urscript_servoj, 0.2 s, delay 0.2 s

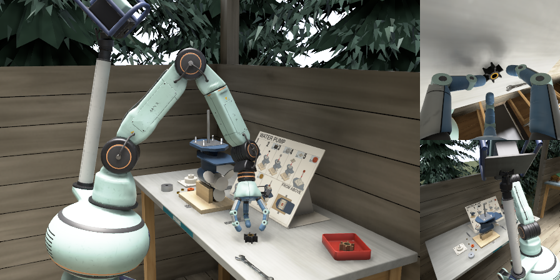R joints 24 22 122 -42 32 127, 301 -267 759, -17 -40 -90, -36 -83 44, 50, tips 0 -17 132, 36 21 146, -36 21 146. Torso joints 140. Base. Camera -430 -1376 1313, 46 87 -20, 88 -47 0
servoj([0.4202, 0.3863, 2.1276, -0.7351, 0.5666, 2.2182])
rq_move(165)
set_thumb([0.000, -0.017, 0.132])
set_index([0.036, 0.021, 0.146])
set_middle([-0.036, 0.021, 0.146])
set_torso([0.140])
set_base([0.000, 0.000, 0.0000])

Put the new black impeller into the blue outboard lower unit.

servoj([0.4317, 0.4443, 2.1199, -0.7965, 0.5244, 2.2788])
rq_move(164)
